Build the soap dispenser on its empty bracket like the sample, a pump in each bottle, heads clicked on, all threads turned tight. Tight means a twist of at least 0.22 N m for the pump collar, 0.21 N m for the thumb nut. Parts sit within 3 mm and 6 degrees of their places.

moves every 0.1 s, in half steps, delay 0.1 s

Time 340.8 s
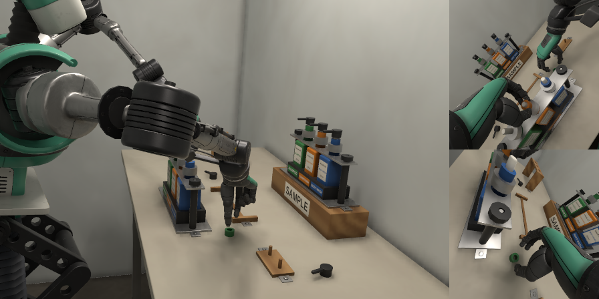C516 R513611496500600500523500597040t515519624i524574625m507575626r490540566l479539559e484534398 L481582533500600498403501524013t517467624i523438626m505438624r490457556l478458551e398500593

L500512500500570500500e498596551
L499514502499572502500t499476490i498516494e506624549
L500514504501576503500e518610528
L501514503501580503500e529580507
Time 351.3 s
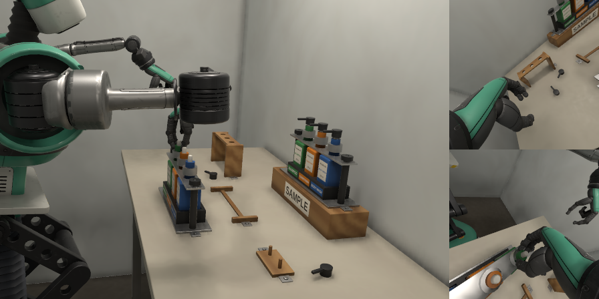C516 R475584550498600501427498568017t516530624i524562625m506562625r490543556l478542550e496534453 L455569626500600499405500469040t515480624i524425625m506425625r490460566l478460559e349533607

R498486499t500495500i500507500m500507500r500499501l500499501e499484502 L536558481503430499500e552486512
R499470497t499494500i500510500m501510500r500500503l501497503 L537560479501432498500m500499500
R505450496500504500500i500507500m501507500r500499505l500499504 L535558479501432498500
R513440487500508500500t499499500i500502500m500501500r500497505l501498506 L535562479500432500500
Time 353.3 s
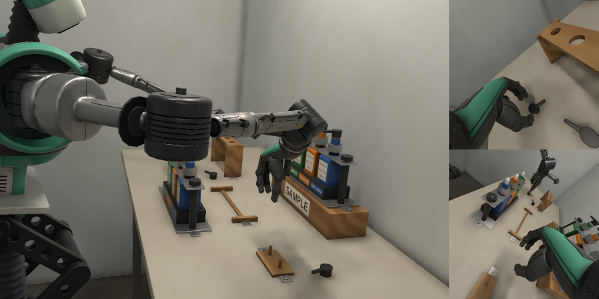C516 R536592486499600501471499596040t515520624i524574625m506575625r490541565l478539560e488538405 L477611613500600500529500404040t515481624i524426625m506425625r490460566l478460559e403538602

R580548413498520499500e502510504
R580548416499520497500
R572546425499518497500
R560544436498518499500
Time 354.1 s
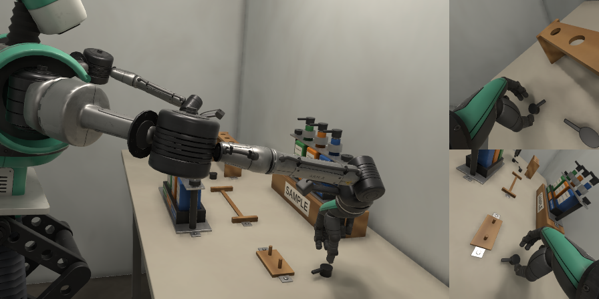C516 R564610457500600500496500600040t515520624i524574625m506575625r490541565l478539560e491545411 L477611613500600500529500404040t515481624i524426625m506425625r490460566l478460559e403538602

hold
hold
L501516498
L501532498t500497500i500502500m500503500
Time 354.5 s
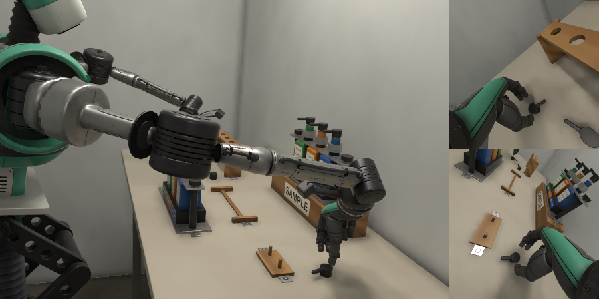C516 R564611457500600500496500600040t515520624i524574625m506575625r490541565l478539560e491545411 L477611613500600500529500404040t515481624i524426625m506425625r490460566l478460559e403538602

L501540498t500495500i500505500m500505500
L500536500m500505500
L498522499t500496500i500505500m500505500
L500508500t500497500i500505500m500505500
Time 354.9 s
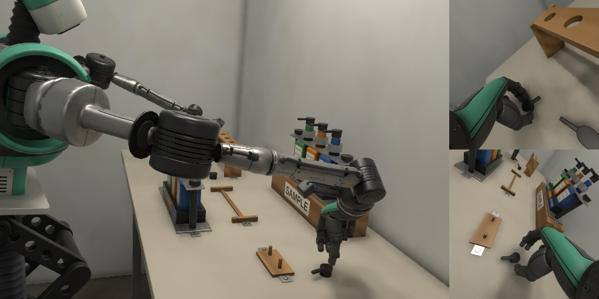C516 R564611457500600500496500600040t515520624i524574625m506575625r490541565l478539560e491545411 L477619613500600500529500404031t515476624i524431625m506430625r490460566l478460559e405541601

L500500500t499497500i500505500m500505500e504494498
Lt499496500i500505500m500505500
Lt500496500i500505500m500505500
Lt500496500i500505500m500505500
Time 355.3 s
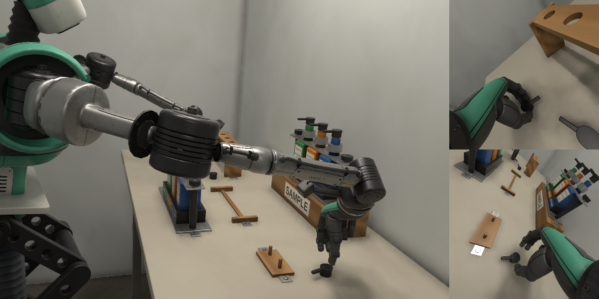C516 R564611457500600500496500600040t515520624i524574625m506575625r490541565l478539560e491545411 L477620613500600500529500404022t515473624i524436625m506436625r490460566l478460559e405541600

Lt500499500i500501500m500501500
Lt501488497i499505498m500504498r500500499l501500499
Lt502477492i498509496m500509495r500500497l501500497
Lt503471489i498513495m499513494
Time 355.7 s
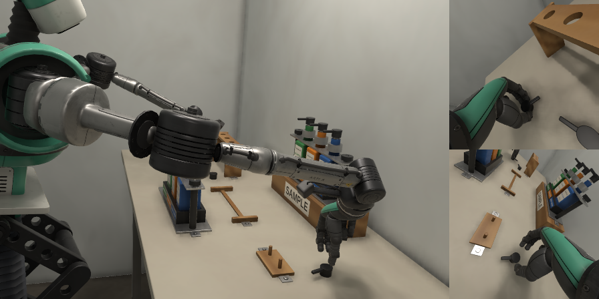C516 R564611457500600500496500600040t515520624i524574625m506575625r490541565l478539560e491545411 L477620613500600500529500404019t515472624i524438625m506438625r490460565l479460559e405541600

Lr500500497
Li498515495m499513494r500500497l500500498
L500498500l501500498
L498490499500504500500r500500497l501499498
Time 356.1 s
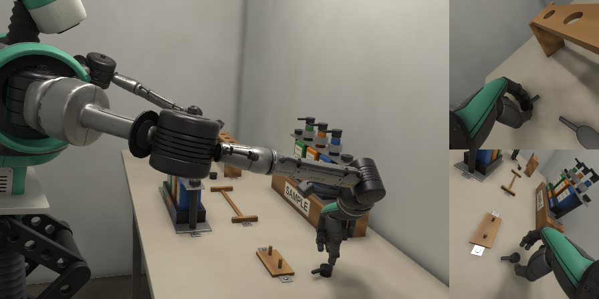C516 R564611457500600500496500600040t515520624i524574625m506575625r490541565l478539560e491545411 L477620613500600500529500404016t515470624i524438625m506438625r490460561l479460555e405541600

L499480494500514500500r500500497l500499498
L500468486500534500500
L500462471500554500500r500499498l500500498
L499456461498568499500e447468523
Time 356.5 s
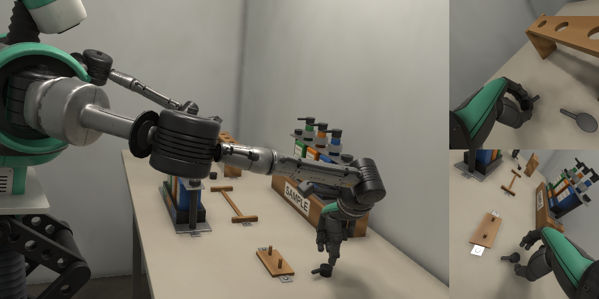C516 R564611457500600500496500600040t515520624i524574625m506575625r490541565l478539560e491545411 L477615611500600500512500401016t515470624i524438625m506438625r490460559l479459553e402539602

L498454451498574499500r499499498l500499498e444468521
L499452447500576500500e440472519
L498450444500576500500e440478516
L498452444497576501500r500498499e442482513
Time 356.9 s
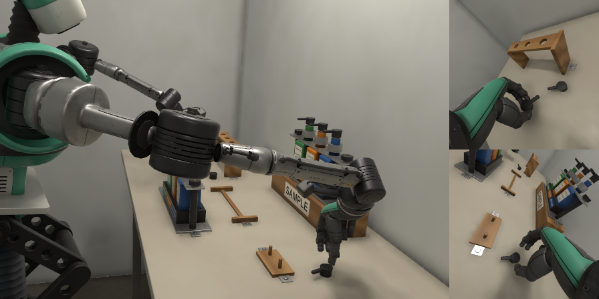C516 R564611457500600500496500600040t515520624i524574625m506575625r490541565l478539560e491545411 L477605601500600501458501409016t515470624i524438625m506438625r490459557l478458551e390533607

L499452442497576501500e450486508
L499452442498576499500e453488506
L499454442500576500500e459490505
L499456442499576502500e467492503
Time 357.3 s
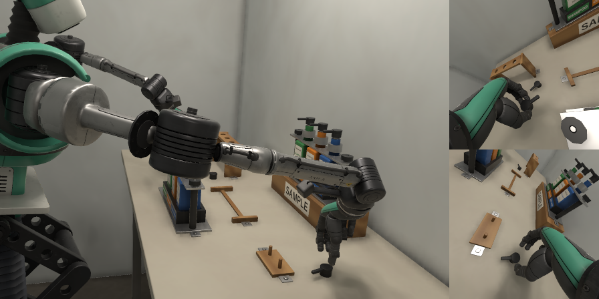C516 R564611457500600500496500600040t515520624i524574625m506575625r490541565l478539560e491545411 L477595588500600500416500446016t515470624i524438625m506438625r490457556l478458551e379529609

L501454443498576499500e473492502
L499456442498576499500e484488499
L499456442497576501500e493490500
L501454443497576501500
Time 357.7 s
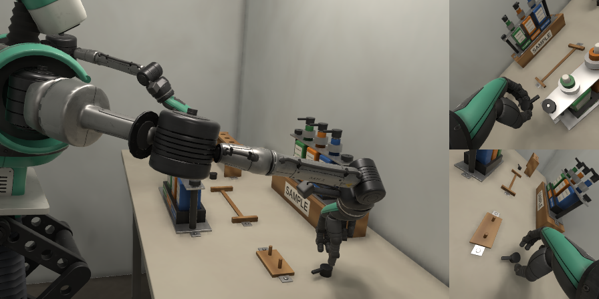C516 R564611457500600500496500600040t515520624i524574625m506575625r490541565l478539560e491545411 L476585576500600501400500499016t515470624i524438625m506438625r490457556l478458551e374527609

L501460443497576501500
L501460443499578502500
L501462443499578502500
L501464443497580501500
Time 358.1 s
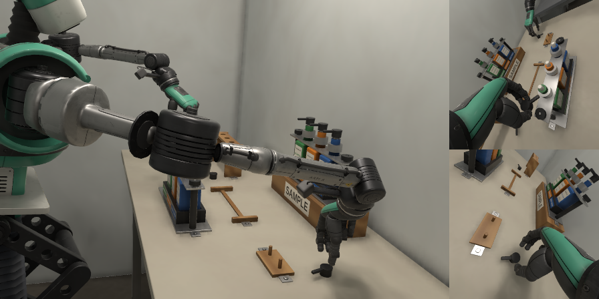C516 R564611457500600500496500600040t515520624i524574625m506575625r490541565l478539560e491545411 L476576562500600501419500559016t515470624i524438625m506438625r490457556l478458551e379526608

L500468445497580501500e557498489
L499476454499576502500
L499482461500568500500
L499494476500550500500
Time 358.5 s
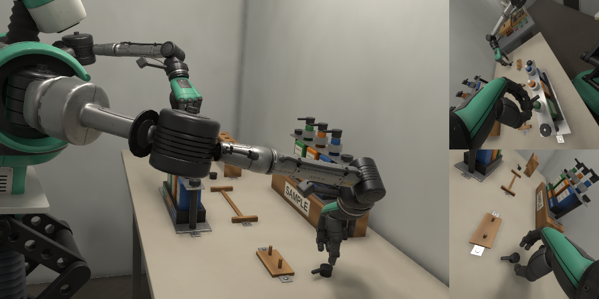C516 R564611457500600500496500600040t515520624i524574625m506575625r490541565l478539560e491545411 L476570553500600500457500590016t515470624i524438625m506438625r490457556l478458551e389526606

L500500488500532500500
L499504497499516502500
L498502499
hold
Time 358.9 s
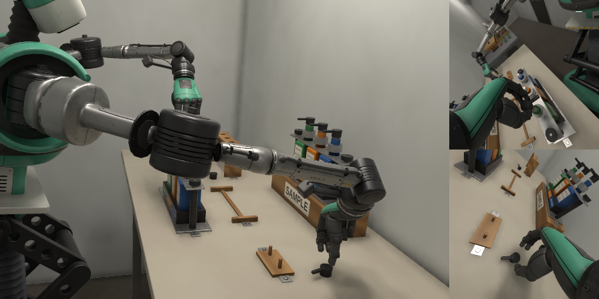C516 R564611457500600500496500600040t515520624i524574625m506575625r490541565l478539560e491545411 L476571550500600500476500597016t515470624i524438625m506438625r490457556l478458551e396528604

L500498500
hold
hold
Lt502474490i497516494
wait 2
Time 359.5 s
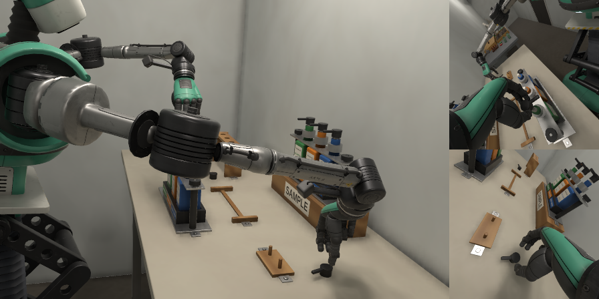C516 R564611457500600500496500600040t515520624i524574625m506575625r490541565l478539560e491545411 L476570550500600500476500597016t515470624i524438625m506438625r490457556l478458551e396528604

L499508502495500497500
L500516504491502496500
L500522504491502496500
L499526502
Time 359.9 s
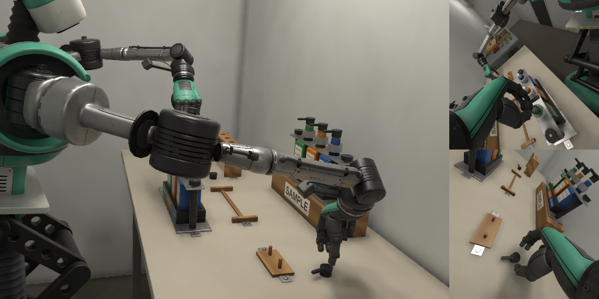C516 R564611457500600500496500600040t515520624i524574625m506575625r490541565l478539560e491545411 L476572550501600497477504597016t514470624i524438625m506438625r490457556l478458551e395530605

L498528499
L498526499e499504502
L500524500e503502499
L500526500
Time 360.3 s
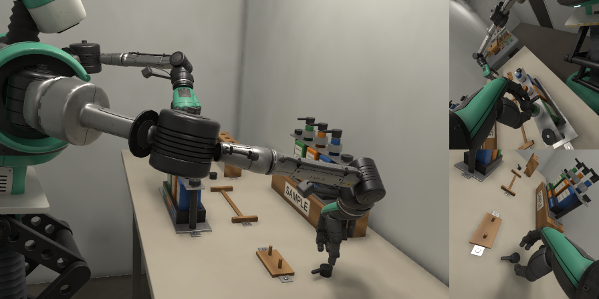C516 R564611457500600500496500600040t515520624i524574625m506575625r490541565l478539560e491545411 L476577551503600494477506597016t514470624i524439625m506439625r490457556l478458551e394532605

L500524500
hold
Lt505474491m500510497
hold
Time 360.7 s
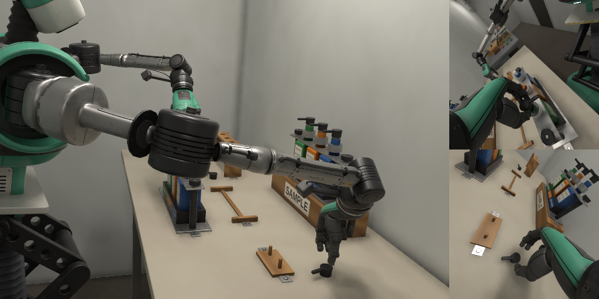C516 R564611457500600500496500600040t515520624i524574625m506575625r490541565l478539560e491545411 L476579550503600494477506597014t513469623i524440625m506440624r490457556l478458551e394532605

hold
Lt503486496i498507498m500505498
Lt499500500i500501500m500500499
Lt500501500i500499500m500499500
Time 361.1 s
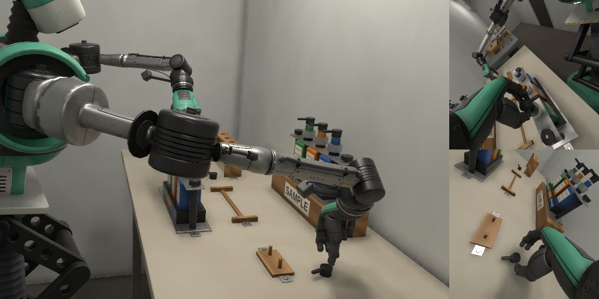C516 R564611457500600500496500600040t515520624i524574625m506575625r490541565l478539560e491545411 L476579550503600494477506597015t513470624i524439625m506440624r490457556l478458551e394532605

Lt500501500i500498500m500498500
Lt501501500i500498500m500498500
L498496499t501502500i500497500m500497500
L498482499503500502500t501506500i500494500m500493501r500500503l500501501
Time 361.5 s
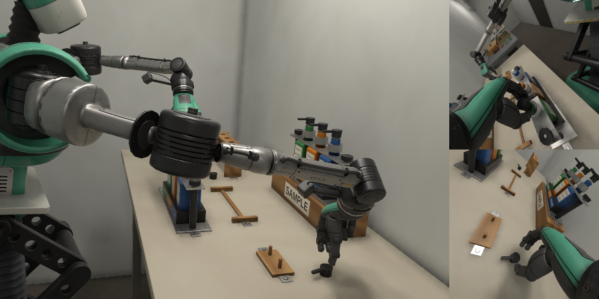C516 R564611457500600500496500600040t515520624i524574625m506575625r490541565l478539560e491545411 L476581551502600494477506597019t512472624i524437625m506437624r490457556l478458551e394533605

L498466499506500502500t502505500i500494500r500501504l501502505
L500460500508500503500m500495501r500502507l500501504
L500462500508500503500t502496501i499502501m500502501r500502508l501501507
L500476500m500504501
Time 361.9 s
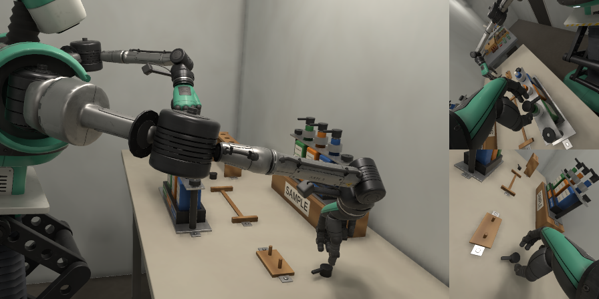C516 R564611457500600500496500600040t515520624i524574625m506575625r490541565l478539560e491545411 L476574551501600499477501597031t514477624i524431625m506431625r490459562l478460555e395530605

L500490500t501495500i500504500m500505500
L500498500t500494500i500506500m500506500
Lt500495500i500506500m500506500
Li500506500m500505500
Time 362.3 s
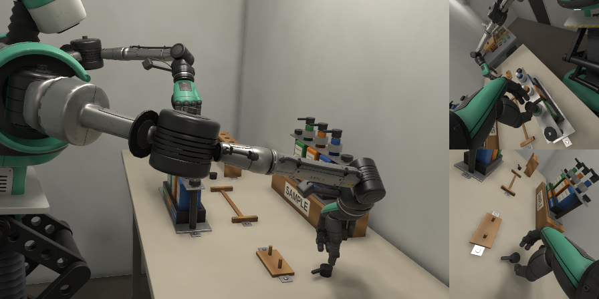C516 R564611457500600500496500600040t515520624i524574625m506575625r490541565l478539560e491545411 L476572551500600500477500597018t515470624i524437626m506437626r490460566l479461560e396529604

Lt500495500i500506500m500506500
Lt500495500i500506500m500506500
Lt500495500i500506500m500506500
Lt500495500i500507500m500506500
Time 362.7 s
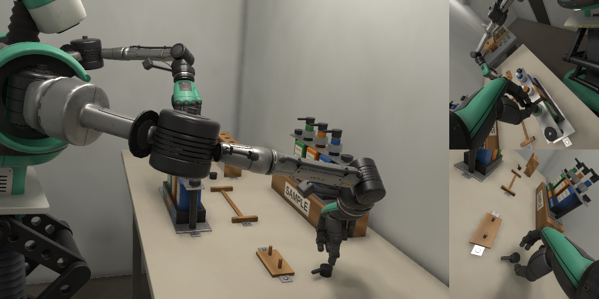C516 R564611457500600500496500600040t515520624i524574625m506575625r490541565l478539560e491545411 L476572551500600500477500597005t515464625i524444626m506445626r490460566l479461560e396529604

Lt500495500
Lt500495499
Lt500496499i499503499m500503499r500500499
L500508500t500493498i499504499m500504498r500500498l500500498
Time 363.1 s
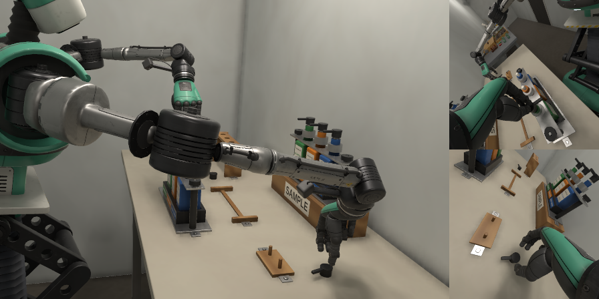C516 R564611457500600500496500600040t515520624i524574625m506575625r490541565l478539560e491545411 L476572551500600500477500597000t515459624i524449626m506449626r490460566l479461560e396529604

L500516500t500494498m500503498r500500497
L498520499t500497499i500502499m500501499r500500497l500500497e500500500
L498528499t500496499m500501499
L500536500t501490497i499503499m500503499r500499498l500499498
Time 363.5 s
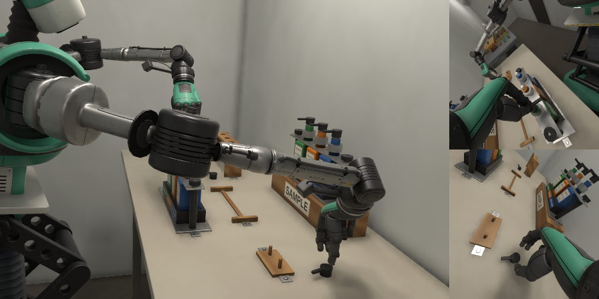C516 R564611457500600500496500600040t515520624i524574625m506575625r490541565l478539560e491545411 L476573551501600500477500597000t515460625i523452625m506451624r490460563l479460557e396529604

L499540502r500500497l500499498
L501536503t501490497m500501500l500499498
Lr500499498l500500498
Li499501499
hold
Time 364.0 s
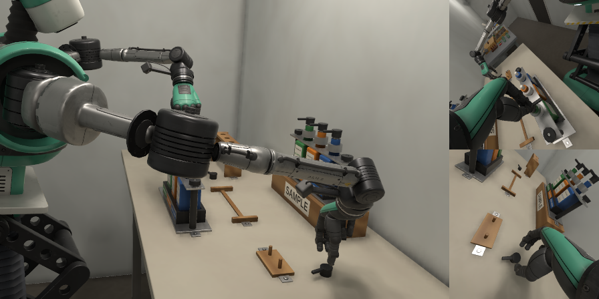C516 R564611456500600500496500600040t515520624i524574625m506575625r490541565l478539560e491545411 L476574550501600500477500597000t515460625i523452625m506452624r490459560l478459554e395529605

L501532503t501490497i499502499r500499499
L502524501
L502514501t501489497m500502499r499499498l501499499
L502504501
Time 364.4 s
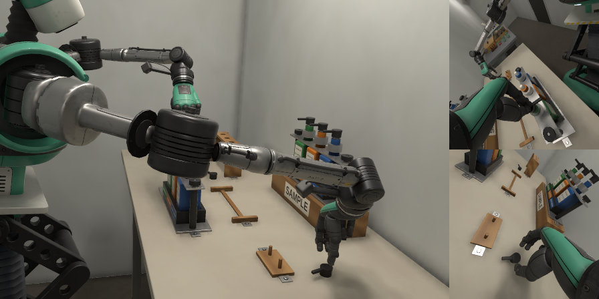C516 R564611456500600500496500600040t515520624i524574625m506575625r490541565l478539560e491545411 L476574551501600500477500597000t515460625i523452625m506452624r490458559l478460554e396529605

L500496500t501490497i500500499l500499499
L500494500t501497498i501495501m500496500r500501501l501500501
Lt500509499i502485501m500486501r500502504l500500503
Lt500518500i502479501m500480501r500502506l500501504
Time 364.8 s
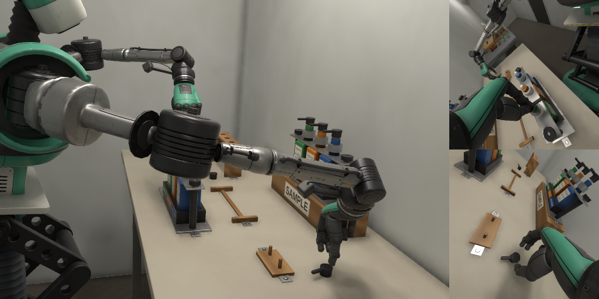C516 R564611457500600500496500600040t515520624i524574625m506575625r490541565l478539560e491545411 L476574551500600500477500597000t515459625i523451625m507450624r490458558l478459553e396529604

Li500481500m500482501r500501503
Lt500512500i499488499r500500502
Li499495499r500500502l500500502
hold
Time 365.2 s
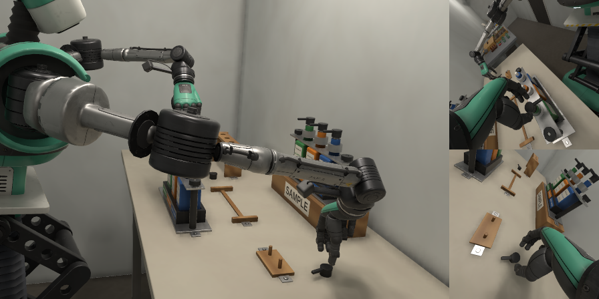C516 R564611457500600500496500600040t515520624i524574625m506575625r490541565l478539560e491545411 L476574551500600500477500597031t515476624i524430626m507430625r490460563l478460557e396529604

Lr500500502
Lr500500502
Ll501501501
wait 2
L498508499
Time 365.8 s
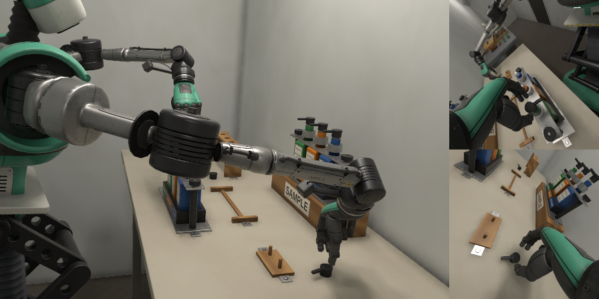C516 R564611457500600500496500600040t515520624i524574625m506575625r490541565l478539560e491545411 L476574551500600500477500597034t515478624i523429625m507429625r490460566l478460559e396529604

L498516499
L498520499
L500518500t500498500i500502500m500503500
L500512500t500492500i500508500m500509500
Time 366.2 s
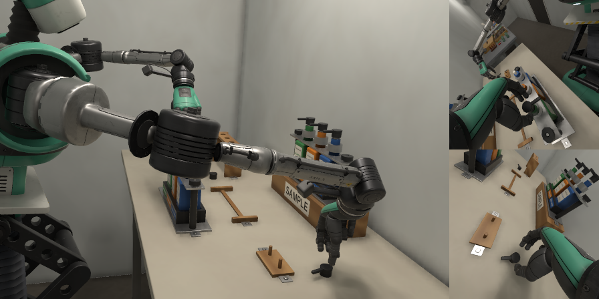C516 R564611457500600500496500600040t515520624i524574625m506575625r490541565l478539560e491545411 L476577551500600500477500597034t515478624i523429625m507429625r490460566l479461559e395530605

Lt500489500i500511500m500511500
Lt500490500i500510500m500506500
Lt500502500i500505500m500500499
Lt501497498i500500499m500503498
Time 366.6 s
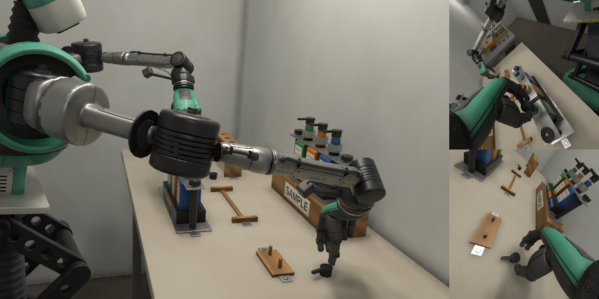C516 R564611457500600500496500600040t515520624i524574625m506575625r490541565l478539560e491545411 L476578551500600500477500597021t515473625i524437626m507436626r490460566l479461559e396531605

Lt501492498i499502499m499505498r500500497l500500498
Lt501490498i499501499
Li499503499r500500497l501500497
L500496500r500500497l501499498
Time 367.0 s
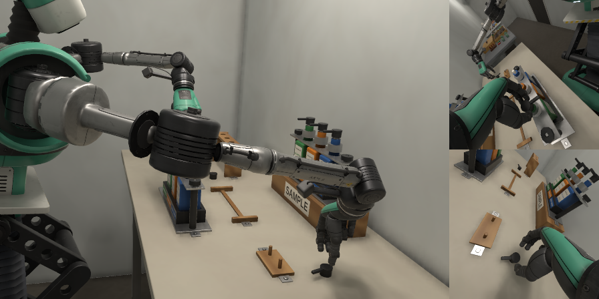C516 R564611457500600500496500600040t515520624i524574625m506575625r490541565l478539560e491545411 L476578551500600500477500597020t515472624i523436625m506437625r490460564l478460557e396531605

Li500504499m500505498r500500497l501499498
L500496500r500500497l500500498
Lt500491498r500500497l500500498
Ll500500498
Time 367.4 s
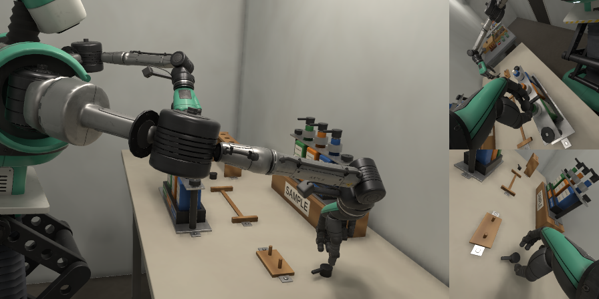C516 R564611457500600500496500600040t515520624i524574625m506575625r490541565l478539560e491545411 L476578551500600500477500597019t515472624i524437625m506437625r490460560l479460554e396531605

Li499504499r500499497l500499498
Ll500499498
Ll500499498
Lt501488497i499506499m500507498r500499499
L498500499t502480494i499509497m500510496r500498499
